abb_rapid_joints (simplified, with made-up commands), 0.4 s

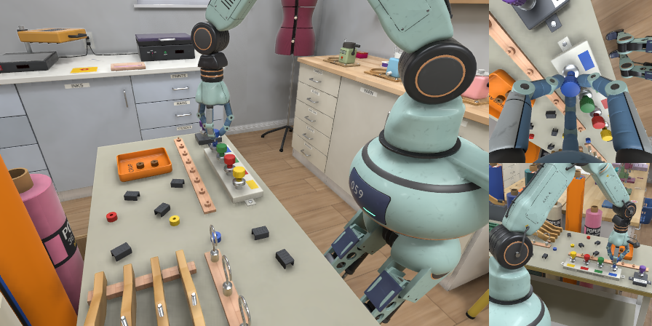R joints 34 29 105 8 39 -167, 390 -272 83, 1 0 -100, -61 79 -1, 22, tips 0 -19 146, 17 10 146, -16 9 146. Torso joints 271. Base. Camera 507 478 412, -23 -84 -50, -96 26 1
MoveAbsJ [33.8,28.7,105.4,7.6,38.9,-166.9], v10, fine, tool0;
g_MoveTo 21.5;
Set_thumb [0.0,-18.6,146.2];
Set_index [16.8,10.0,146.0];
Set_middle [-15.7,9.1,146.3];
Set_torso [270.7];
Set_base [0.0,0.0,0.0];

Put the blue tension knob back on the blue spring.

MoveAbsJ [33.9,29.0,105.3,7.6,39.0,-167.2], v10, fine, tool0;
g_MoveTo 6.6;
Set_thumb [0.0,-7.7,141.5];
Set_index [4.1,2.9,139.3];
Set_middle [-2.5,2.1,139.5];
Set_base [-0.1,0.0,0.0];
